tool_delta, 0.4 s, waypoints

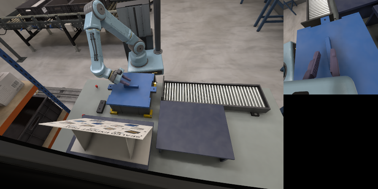R -165 631 555, 80 58 -17, -21 1 -98, 27. Base. Camera 813, -9 80 59, 99 12 0

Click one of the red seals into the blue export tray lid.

R414465403455498532500 B500500500
